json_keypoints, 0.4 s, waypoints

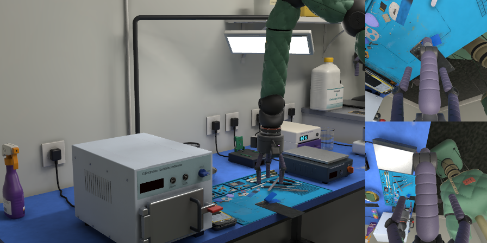R 487 89 1145, 0 0 -100, 0 -100 0, 102. L 187 478 843, 0 0 -100, 52 -85 0, 66. Camera -1258 618 1307, 98 9 -19, 9 -100 -1
{"right": {"points": [487.2, 88.8, 1264.9, 486.9, 149.7, 1144.8, 487.0, 27.7, 1145.0]}, "left": {"points": [187.0, 478.3, 963.3, 209.3, 441.7, 843.3, 164.6, 515.1, 843.4]}}

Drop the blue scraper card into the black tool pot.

{"right": {"points": [487.2, 88.9, 1264.8, 486.9, 149.7, 1144.7, 487.0, 27.7, 1144.9]}, "left": {"points": [185.2, 476.6, 903.8, 208.1, 440.0, 783.9, 161.6, 512.3, 783.8]}}
